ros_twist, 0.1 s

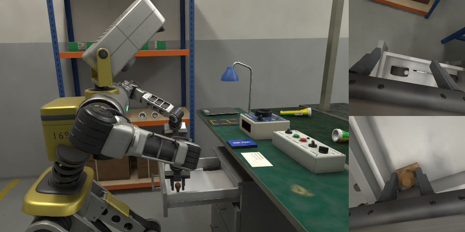R 300 231 546, 4 26 -96, 99 -13 1, 36. L 315 498 683, 0 58 -82, 100 0 0, 101. Camera 173 -794 1150, 11 96 -25, 99 -12 -2

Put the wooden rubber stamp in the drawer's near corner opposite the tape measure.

right_twist: {linear: {x: 0.000, y: 0.000, z: 0.000}, angular: {x: 0.00, y: 0.00, z: 0.00}}
right_gripper: {position: 0.039}
left_twist: {linear: {x: 0.000, y: 0.000, z: 0.000}, angular: {x: 0.00, y: 0.00, z: 0.00}}
left_gripper: {position: 0.101}
